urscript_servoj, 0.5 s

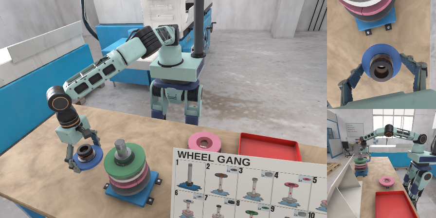R joints -12 75 -59 58 59 73 51, 669 -135 79, 0 0 -100, 100 3 0, 118. Torso joints 441. Base. Camera 1015 385 662, -73 -34 -59, -36 93 -9
servoj([-0.2173, 1.3028, -1.0241, 1.0206, 1.0331, 1.2795, 0.8917])
rq_move(37)
set_torso([0.441])
set_base([0.000, 0.000, 0.0000])

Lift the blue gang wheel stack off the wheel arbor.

servoj([-0.1863, 1.4098, -1.0051, 1.0003, 1.1005, 1.1968, 1.1510])
rq_move(54)
